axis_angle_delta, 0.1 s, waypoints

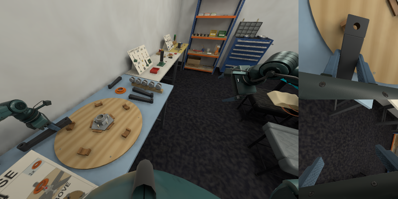R 512 -384 308, 62 0 -78, 78 0 62, 110. L 477 534 81, 20 -15 -97, -59 -81 0, 33. Base. Camera 115 -3 581, 77 -3 -64, -4 -100 0

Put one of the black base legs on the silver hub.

right position: 0.0 0.0 0.0; rotation: 0.21 0.97 0.13 0.4
left position: 0.7 -1.3 0.2; rotation: 0.00 0.00 -1.00 4.9; gripper: 0.0
base: 0.0 0.0 0.0
